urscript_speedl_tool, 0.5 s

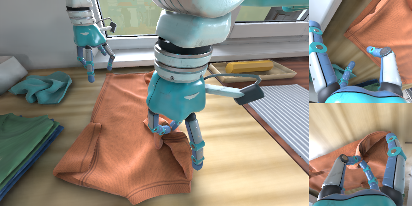R 30 193 122, 0 100 -1, -87 -1 -50, 0, tips 0 -8 120, 76 0 121, 0 5 119, -76 0 122. L -190 185 361, -1 100 0, 99 1 13, 43, tips 0 28 123, 96 0 109, 0 -28 123, -96 0 109. Base. Head -8 45. Camera 254, 0 71 71, 100 0 0

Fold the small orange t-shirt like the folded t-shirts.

speedl(in_tool([-0.001, 0.067, 0.016, 0.00, 0.00, 0.56]), a=5) # right
rq_move(255) # right
set_thumb([0.000, 0.000, 0.000]) # right
set_index([0.000, 0.000, 0.000]) # right
set_middle([0.000, 0.000, 0.000]) # right
set_ring([0.000, 0.000, 0.000]) # right
speedl(in_tool([0.000, 0.000, 0.000, 0.00, 0.00, 0.00]), a=5) # left
rq_move(167) # left
set_thumb([0.000, 0.000, 0.000]) # left
set_index([0.000, 0.000, 0.000]) # left
set_middle([0.000, 0.000, 0.000]) # left
set_ring([0.000, 0.000, 0.000]) # left
set_base([0.000, 0.000, 0.000])
set_head([0.00, 0.00])
